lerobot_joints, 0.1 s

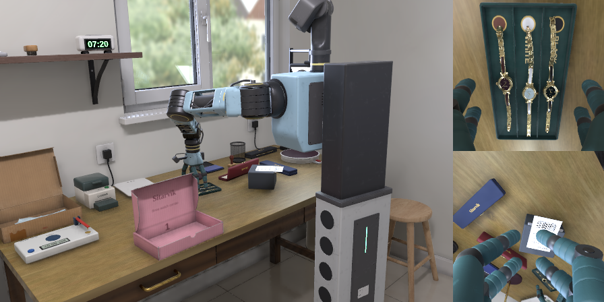R joints 61 58 -54 126 -101 96 91, 422 -180 239, 17 13 -98, -86 50 -8, 17, tips 19 -16 131, 19 16 131, -19 17 131, -19 -16 131. L joints 87 32 -117 70 -83 62 38, 551 225 44, 0 0 -100, 100 4 0, 112, tips 19 67 130, 19 -67 130, -19 -66 130, -19 65 131. Torso joints 693. Base. Camera -930 896 584, 85 -47 -25, -50 -87 -3
{"right_j1.pos": 61.2, "right_j2.pos": 57.7, "right_j3.pos": -53.9, "right_j4.pos": 126.4, "right_j5.pos": -101.3, "right_j6.pos": 96.1, "right_j7.pos": 91.3, "right_grip.pos": 15, "right_thumb_x.pos": 18.6, "right_thumb_y.pos": -16.3, "right_thumb_z.pos": 131.3, "right_index_x.pos": 18.6, "right_index_y.pos": 16.5, "right_index_z.pos": 131.1, "right_middle_x.pos": -18.6, "right_middle_y.pos": 16.6, "right_middle_z.pos": 131.0, "right_ring_x.pos": -18.6, "right_ring_y.pos": -15.8, "right_ring_z.pos": 130.9, "left_j1.pos": 86.7, "left_j2.pos": 32.5, "left_j3.pos": -116.9, "left_j4.pos": 69.9, "left_j5.pos": -82.5, "left_j6.pos": 62.2, "left_j7.pos": 38.4, "left_grip.pos": 100, "left_thumb_x.pos": 18.5, "left_thumb_y.pos": 67.4, "left_thumb_z.pos": 129.8, "left_index_x.pos": 18.6, "left_index_y.pos": -67.0, "left_index_z.pos": 129.7, "left_middle_x.pos": -18.6, "left_middle_y.pos": -66.2, "left_middle_z.pos": 129.8, "left_ring_x.pos": -18.6, "left_ring_y.pos": 64.9, "left_ring_z.pos": 131.0, "t1.pos": 692.6, "forward.pos": 0.0, "left.pos": 0.0, "turn_left.pos": 0.0}

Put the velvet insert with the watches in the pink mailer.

{"right_j1.pos": 61.2, "right_j2.pos": 57.7, "right_j3.pos": -53.9, "right_j4.pos": 126.4, "right_j5.pos": -101.3, "right_j6.pos": 96.0, "right_j7.pos": 91.3, "right_grip.pos": 15, "right_thumb_x.pos": 18.6, "right_thumb_y.pos": -17.0, "right_thumb_z.pos": 131.5, "right_index_x.pos": 18.6, "right_index_y.pos": 17.1, "right_index_z.pos": 131.0, "right_middle_x.pos": -18.6, "right_middle_y.pos": 17.3, "right_middle_z.pos": 131.4, "right_ring_x.pos": -18.6, "right_ring_y.pos": -15.7, "right_ring_z.pos": 130.9, "left_j1.pos": 84.3, "left_j2.pos": 31.3, "left_j3.pos": -117.1, "left_j4.pos": 67.7, "left_j5.pos": -83.0, "left_j6.pos": 60.3, "left_j7.pos": 37.9, "left_grip.pos": 100, "left_thumb_x.pos": 18.5, "left_thumb_y.pos": 70.3, "left_thumb_z.pos": 128.8, "left_index_x.pos": 18.6, "left_index_y.pos": -69.4, "left_index_z.pos": 129.6, "left_middle_x.pos": -18.6, "left_middle_y.pos": -70.2, "left_middle_z.pos": 128.8, "left_ring_x.pos": -18.6, "left_ring_y.pos": 69.9, "left_ring_z.pos": 129.0, "t1.pos": 692.7, "forward.pos": 0.0, "left.pos": -0.3, "turn_left.pos": 0.0}
